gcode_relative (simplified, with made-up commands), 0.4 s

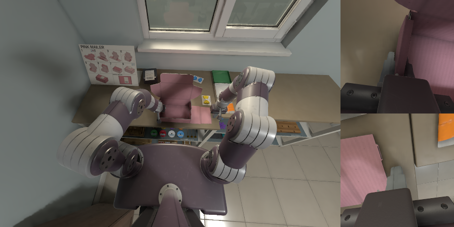R 419 -301 13, 0 -3 -100, -3 -100 3, 0. L 449 104 23, 45 1 -90, -2 -100 -2, 13. Base. Camera 8 2 751, 49 2 -87, 5 -100 0

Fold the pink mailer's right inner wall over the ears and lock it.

T1 G91 G1 X0.2 Y4.2 Z0.4 A0.0 B0.0 C0.0 S0.3
T2 G91 G1 X0.0 Y0.0 Z0.0 A0.0 B0.0 C0.0 S7.1
